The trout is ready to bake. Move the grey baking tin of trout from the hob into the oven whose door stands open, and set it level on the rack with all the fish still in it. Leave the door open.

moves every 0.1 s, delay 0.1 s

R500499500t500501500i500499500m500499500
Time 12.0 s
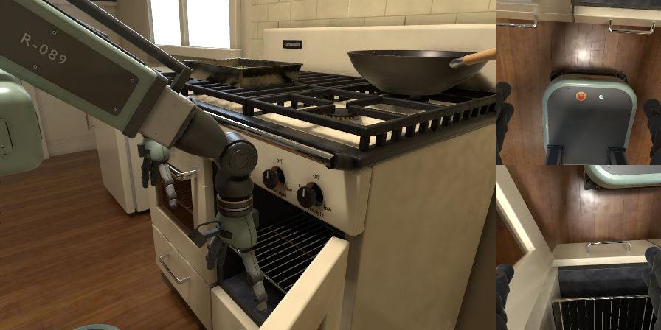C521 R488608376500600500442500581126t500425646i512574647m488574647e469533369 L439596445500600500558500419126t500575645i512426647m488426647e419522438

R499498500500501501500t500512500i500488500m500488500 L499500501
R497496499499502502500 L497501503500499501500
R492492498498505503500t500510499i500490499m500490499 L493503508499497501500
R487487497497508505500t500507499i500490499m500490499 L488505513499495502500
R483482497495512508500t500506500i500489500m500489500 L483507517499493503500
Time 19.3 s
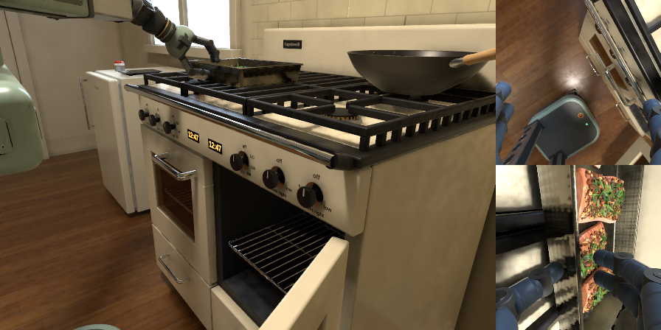C521 R467525512566559547548419535027t500477646i512522646m488522646e423487458 L380488512505598517600495500126t500575645i512426647m488426647e371441481

R501505499t500505500i500495500m500495500
R501505499t500499500i500495500m500495500
R501506500t500498500i500495500m500495500
R501505500i500495500m500495500
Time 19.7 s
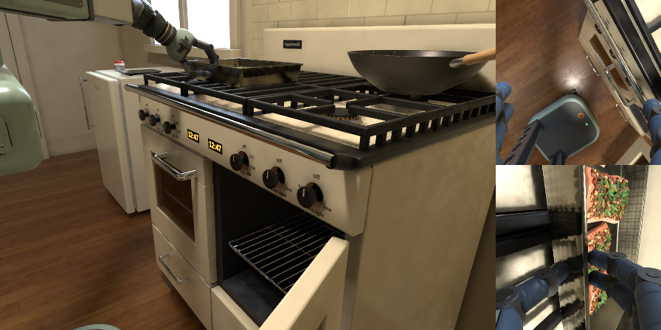C521 R467527512566559547548419535017t500482645i512516647m488516647e423489458 L380488512505598517600495500126t500575645i512426647m488426647e371441481

Ri500495500m500495500
R500501499i500495500m500495500
Ri500495500m500495500
Ri500495500m500495500
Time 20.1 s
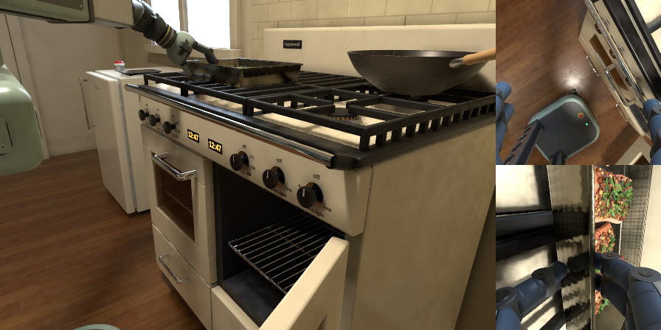C521 R467528512566559547548419535014t500480645i512511647m488511647e423490458 L380488512505598517600495500126t500575645i512426647m488426647e371441481

Ri500495500m500495500
Rt500507498i500496498m500496498
Rt500515495i500490495m500490495
Rt500522490i500484491m500484491
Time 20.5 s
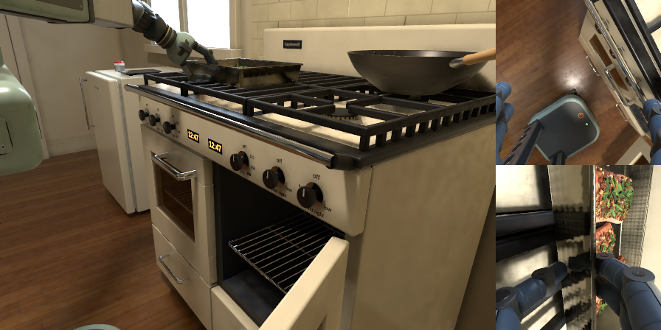C521 R467529512566559547548419535008t500481645i512507647m488507647e423491458 L380488512505598517600495500126t500575645i512426647m488426647e371441481

Rt500520490i500483491m500483491
Rt500520490i500481490m500481490
Rt500518491
hold
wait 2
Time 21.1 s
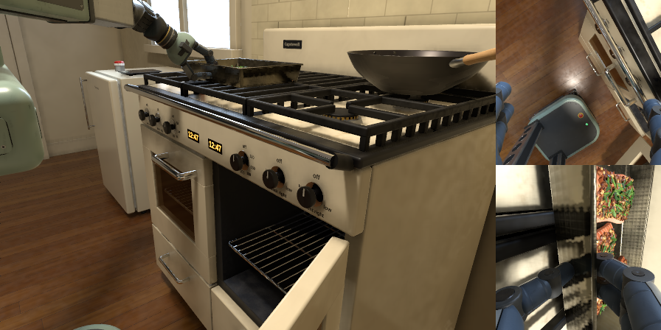C521 R467529512565560547548420535000t500488643i512505646m488505646e423490459 L380488512505598517600495500126t500575645i512426647m488426647e371441481

R500498499501500499500
R500497500502500498500
R501495500502500497500
R501491500503500496500
R502487501504500495500
R502484501504500495500
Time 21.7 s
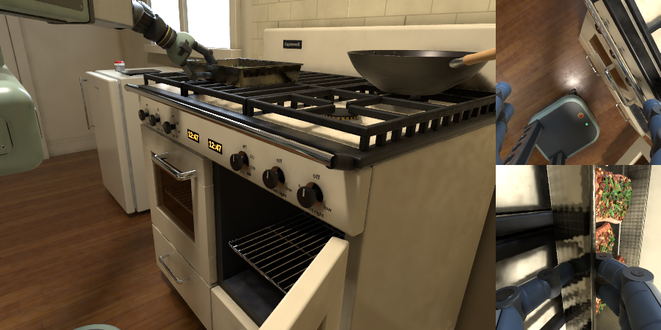C521 R467528512567558547547418534001t500487643i512505646m488505646e422491458 L380489512505598517600495500126t500575645i512426647m488426647e371441481

R502481500504500495500
R501480500504500495500
R501480499504500495500
R500482499
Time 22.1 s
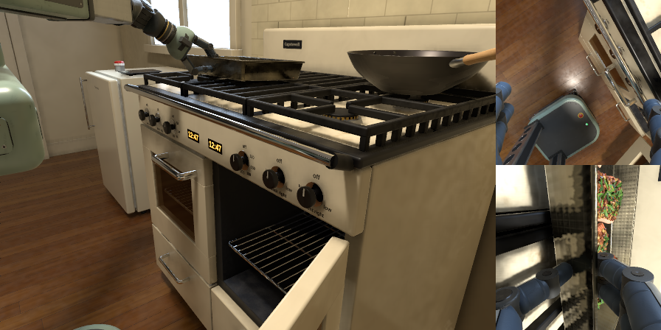C521 R468523513568554549544416532003t500486643i512506647m488506647e422488458 L380489513505598517600495500126t500575645i512426647m488426647e371441481

R500485498503500496500
hold
hold
R500496499504500495500t500519492i500480488m500480488
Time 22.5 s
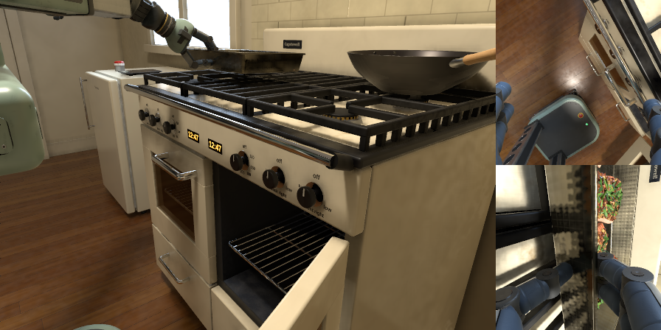C521 R468519513569553549543415531003t500486643i512506647m488506647e422485458 L380489513505598517600495500126t500575645i512426647m488426647e371441481

hold
R499497498504500495500
R499497498
hold
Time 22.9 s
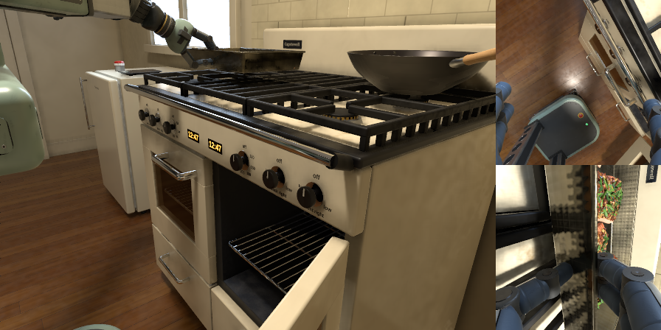C521 R468519513570552550542414530003t500486643i512506647m488506647e422486457 L380489513505598517600495500126t500575645i512426647m488426647e371441481

R500496498503500496500
R499494495503502496500
R496492490503504496500
R492487481503507496500
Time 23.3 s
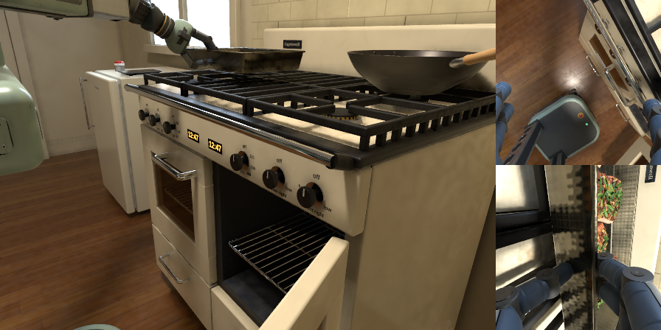C521 R468519512570551550542414530003t500486643i512506647m488506647e421486457 L380489513505598517600495500126t500575645i512426647m488426647e371441481

R488483472503510497500
R486478461503514497500
R484475452503518497500t500518493i500479488m500479488
R486473445503521496500
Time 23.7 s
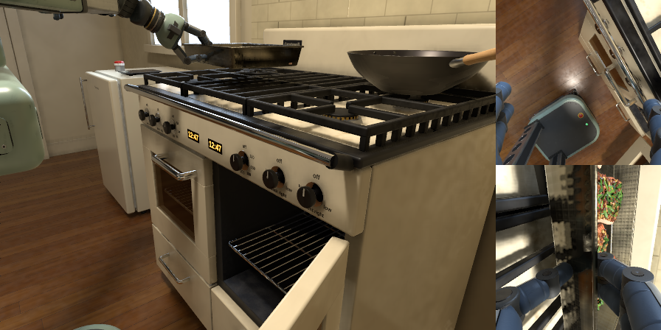C521 R464514503575551542545414524003t500486643i512506647m488506647e415483453 L380489513505598517600495500126t500575645i512426647m488426647e371441481

R490474441502522496500
R496476439502523497500
R500478438502523497500
R506481438502524497500
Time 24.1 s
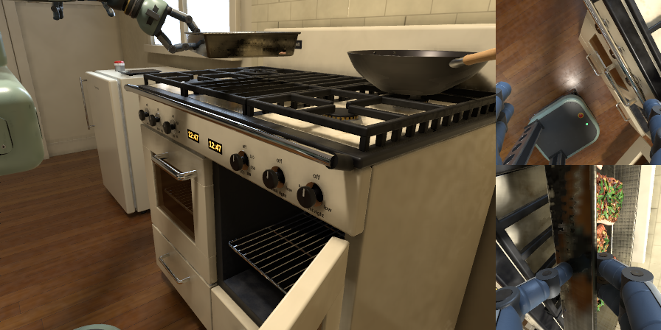C521 R460506483583551522549414511002t500486643i512505647m488505647e408476444 L380489512505598517600495500126t500575645i512426647m488426647e371441481

R510484439501524496500
R514487440501524496500
R518489440501524496500
R522492441500523496500
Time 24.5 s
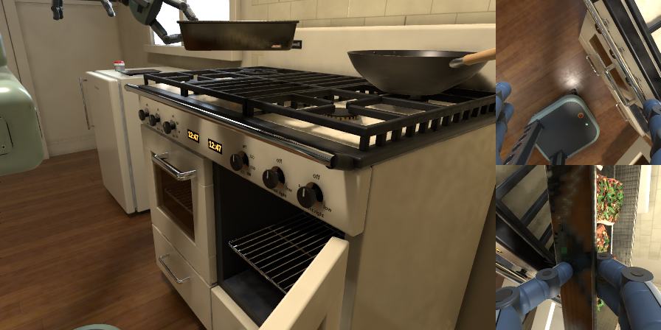C521 R463501460586551498551414496002t500486643i512505647m488505647e409472437 L380489512505598517600495500126t500575645i512426647m488426647e371441481

R525495442500523496500
R528500443500523497500
R531502444499524497500
R534505445499524497500
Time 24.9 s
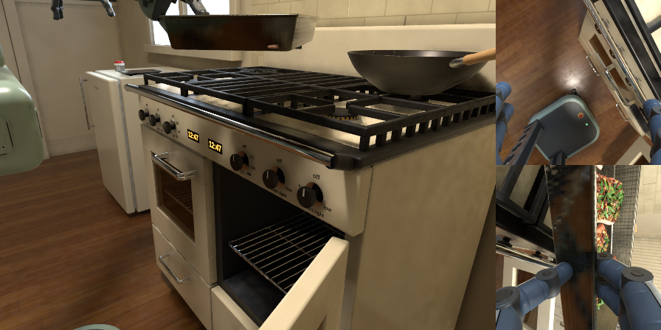C521 R470499442583551477549414483002t500486643i512505647m488505647e417471430 L380488512505598517600495500126t500575645i512426647m488426647e371441481

R535507446499523497500
R535509446499522497500
R534510445498522497500
R533511445498522497500
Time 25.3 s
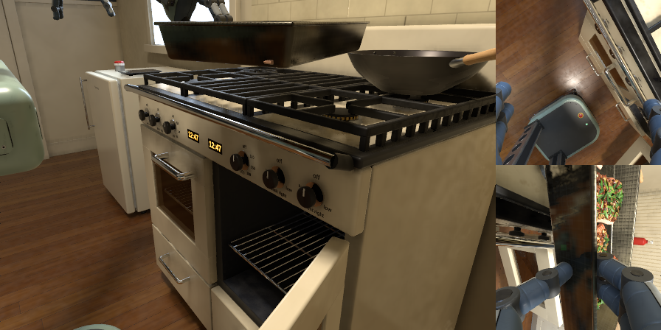C521 R483503419570553453542415467002t500486643i512505647m488505647e432473424 L380488512505598517600495500126t500575645i512426647m488426647e371441481

R532512445498521497500
R530513445498521497500
R527515444497520497500t500518494i500479487m500479487
R524516442497520498500
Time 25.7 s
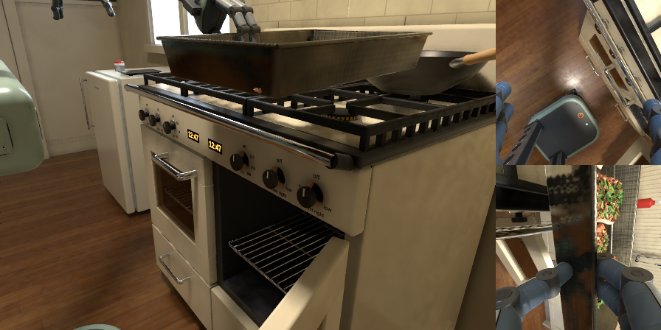C521 R495508398555553436532415457002t500486643i512505647m488505647e448477416 L380488512505598517600495500126t500575645i512426647m488426647e371441481

R520517441497520498500
R515519441497521498500
R511523442497521498500
R504529445497521499500
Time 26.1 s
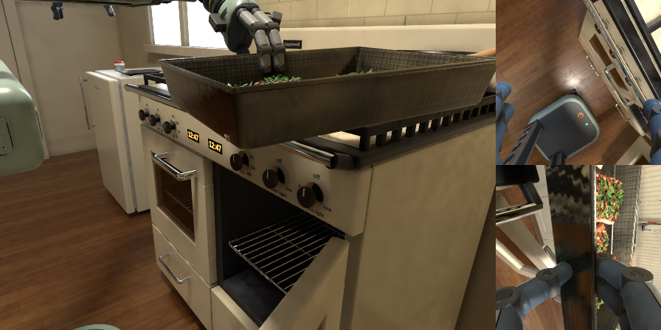C521 R502515377537554424520416450002t500486643i512505647m488505647e462482405 L380488512505598517600495500126t500575645i512426647m488426647e371441481

R498535449497520499500
R489542458497518499500
R481547467497517499500
R472550480497514500500
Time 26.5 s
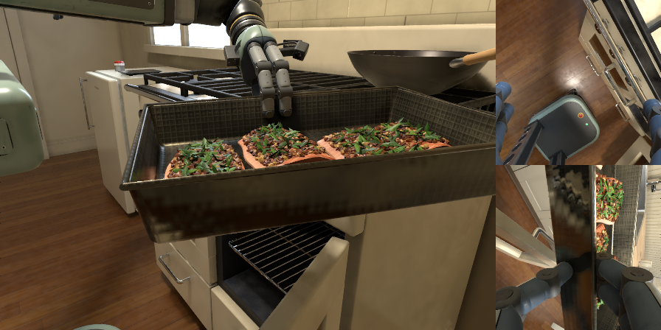C521 R502528357517554418507416446002t500486643i512505647m488505647e471492393 L380488512505598517600495500126t500575645i512426647m488426647e371441481

R466550491496511500500
R462548503496506500500
R459545513
R457539522497499500500
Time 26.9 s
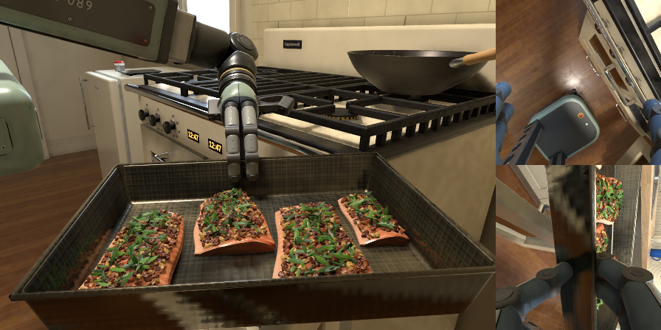C521 R490547353505554416500416446002t500486643i512505647m488505647e468507390 L380488512505598517600495500126t500575645i512426647m488426647e371441481

R457533530497496500500
R457525538496492500500
R458518545496489499500
R460510550496486499500
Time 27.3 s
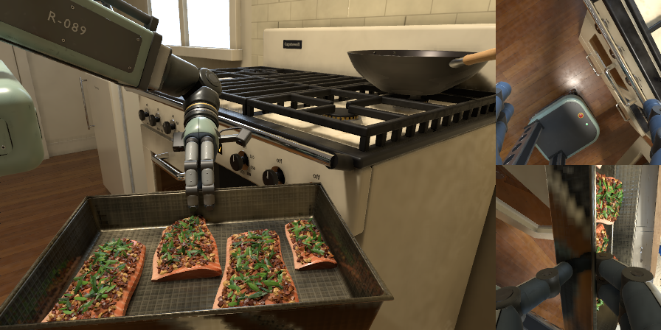C521 R475561363509554416502416446002t500486643i512505647m488505647e454517397 L380488512505598517600495500126t500575645i512426647m488426647e371441481

R462502553497484499500
R462496553497482500500t500517494i500478486m500478486
R462491551497482500500
R466489544498484501500
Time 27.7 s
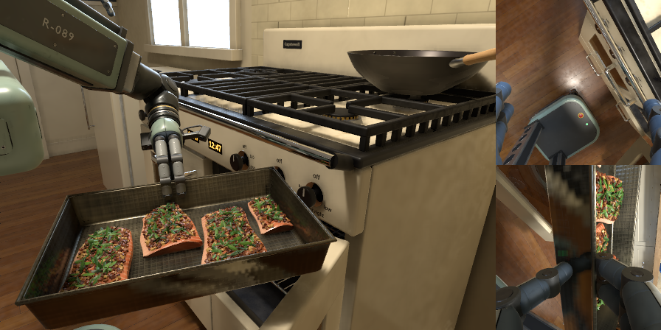C521 R463564379523554419510416447002t500485643i512505647m488505647e436519410 L380488512505598517600495500126t500575645i512426647m488426647e371441481

R472488535498487501500
R480489525497491500500
R487492516497495500500
R493494509
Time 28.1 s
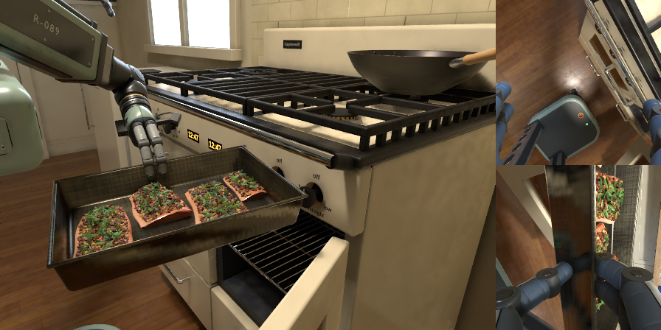C521 R451561395539556427522417448002t500485643i512505647m488505647e422517418 L380488512505598517600495500126t500575645i512426647m488426647e371441481

R497496503496499499500
hold
R500497500494500498500
R500497501494500499500
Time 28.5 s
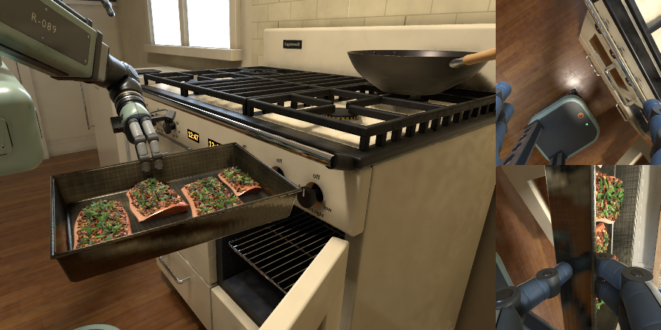C521 R449561397540556428524417449002t500485643i512505647m488505647e420516419 L380488512505598517600495500126t500575645i512426647m488426647e371441481

R501497501494500499500
R500497500494500499500
R500497500
R500497500495500498500
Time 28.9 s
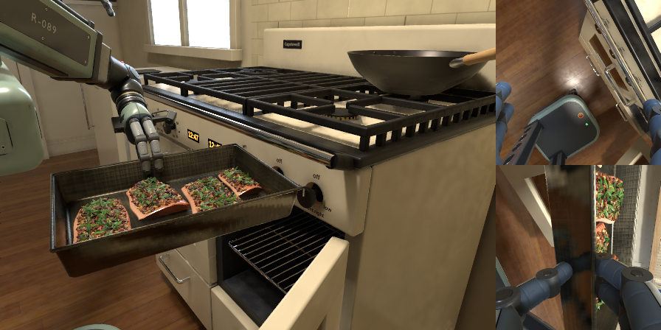C521 R449561397539555426525416452002t500485643i512505647m488505647e420517420 L380488512505598517600495500126t500575645i512426647m488426647e371441481

hold
hold
R500499500496500498500 L500502500
R500504500e500506502 L500506500e499507500
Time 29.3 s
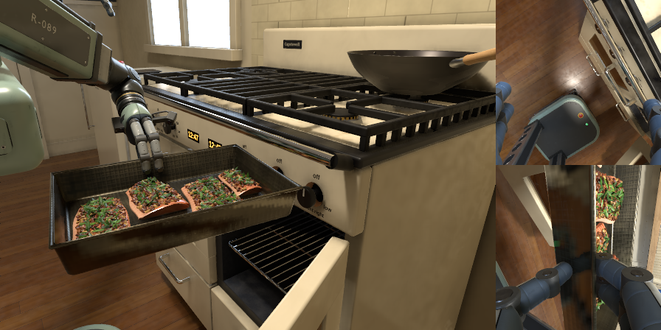C521 R449561397539554425525416453002t500485643i512505647m488505647e420517420 L380488512505598517600495500126t500575645i512426647m488426647e371441481

R500509500e500512502 L500511500e499512500
R500515500e500517501 L500516499e500517500
R500520500e499522501 L500522499e500522500
R500523500e499525501 L500524499e500525500
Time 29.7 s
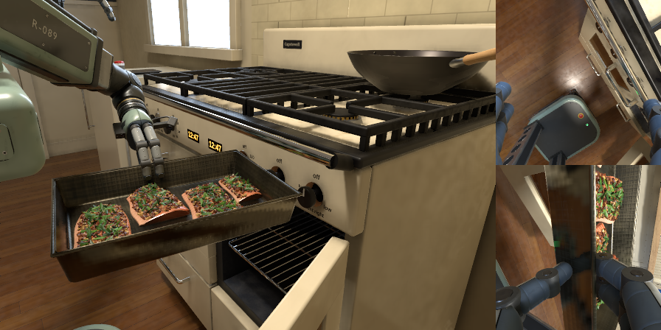C521 R449564397539554425525416453002t500485643i512505647m488505647e421521421 L380492512505598517600495500126t500575645i512426647m488426647e371444481

R500524500e499526501 L500526500e500526501
R500524500e499526501 L500526500e500526501
R499523501e499525501 L500525499e500525500
R499523501e499525501 L500525499e500526500
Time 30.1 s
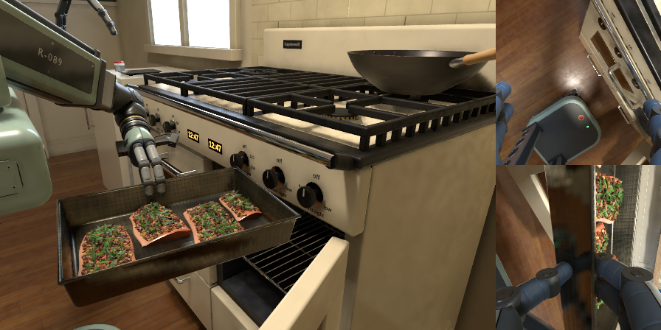C521 R449574397539554425525416453002t500485643i512505647m488505647e421531421 L380502512505599517600495500126t500575645i512426647m488426647e371454481

R500523500e499525501 L500525499e500526500
R500523500e499525500 L500525499e500526500
R500523500e499526501 L500525499e500526500
R500524500e499526501 L500525499e500526500
